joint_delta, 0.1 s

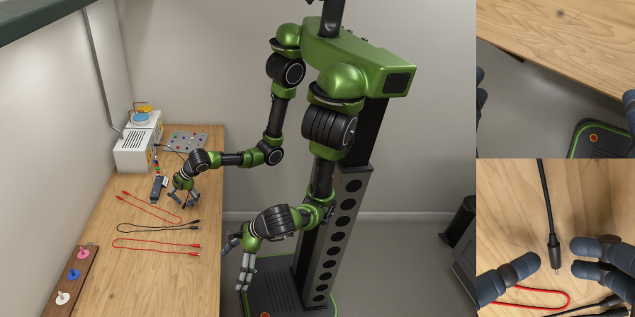R joints -21 0 107 -19 -71 -140, 507 -82 13, 3 12 -99, -96 28 0, 24, tips 0 -21 130, 12 20 131, -12 20 131. L joints 44 -17 144 45 -113 70, 362 361 152, 47 25 -85, 22 -96 -16, 126, tips 0 75 145, 12 -74 147, -12 -74 147. Torso joints 665. Base. Camera 453 928 961, -14 -80 -58, -99 15 3

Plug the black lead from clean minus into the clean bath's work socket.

R500497477493522514499t500499500i500500500m500500500 B500500500
